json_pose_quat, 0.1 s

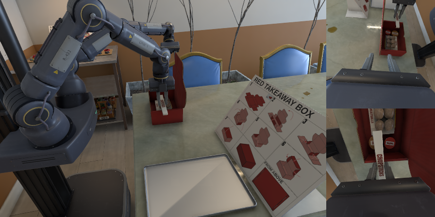R 506 5 124, 0 0 -100, 100 -1 0, 21. L 610 323 212, -3 -72 -69, -100 2 1, 40. Base. Camera 421 -770 571, 9 85 -52, 99 -14 -5
{"right": {"position": [0.506, 0.005, 0.124], "rotation": [0.000, -0.709, -0.705, -0.001], "gripper": 0.021}, "left": {"position": [0.610, 0.323, 0.212], "rotation": [0.285, 0.645, -0.656, 0.270], "gripper": 0.040}, "base": [0.000, 0.000, 0.000]}

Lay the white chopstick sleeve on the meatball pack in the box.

{"right": {"position": [0.518, 0.069, 0.124], "rotation": [0.000, -0.713, -0.702, 0.000], "gripper": 0.019}}
